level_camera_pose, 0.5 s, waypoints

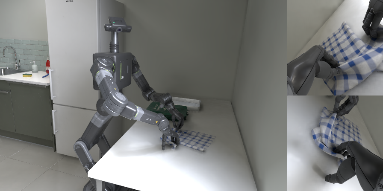R 181 635 1163, 0 100 0, 72 0 69, 77, tips 15 2 125, 20 92 125, 4 95 124, -13 90 122, -28 91 109. L 261 598 1355, 3 100 -2, -83 3 55, 0, tips 14 -36 126, 21 -50 125, 3 -51 126, -12 -47 121, -28 -49 109. Base. Camera 1450, 1 26 96, 100 -4 0
R545659541500600500572500569077t500500500i500500500m500500500r500500500l500500500 L565650589503600498417503555000t500500500i500500500m500500500r500500500l500500500 B500500500

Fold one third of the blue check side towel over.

R544659540500600500572500569076t500499500i501500501m499495502r500502500l500503500 L565649589t503477491i498511495m501506497l500499500
